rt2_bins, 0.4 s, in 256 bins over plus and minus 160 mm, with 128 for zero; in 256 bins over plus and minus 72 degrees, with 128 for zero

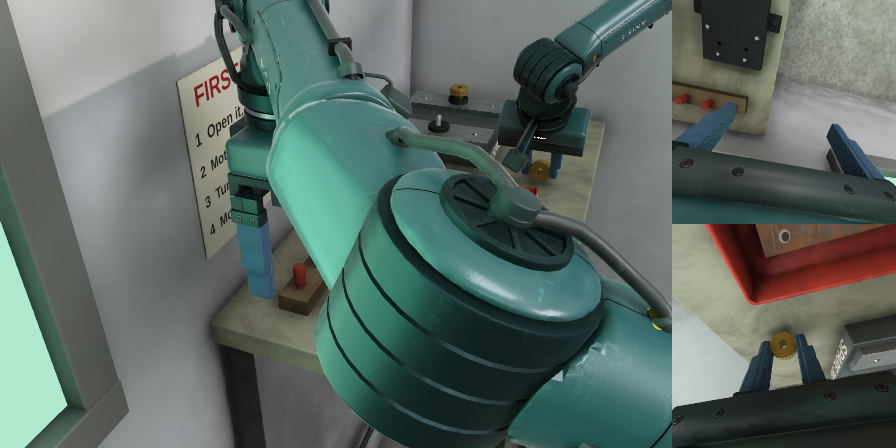R 372 -391 878, 1 -51 -86, 100 2 0, 28. L 521 82 1000, 0 0 -100, 0 100 0, 110. Base. Camera 284 493 1317, 37 -76 -53, -91 -41 -3

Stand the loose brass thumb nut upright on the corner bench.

0 128 126 131 157 128 128 252 128 128 128 128 128 128 0 128 128 128
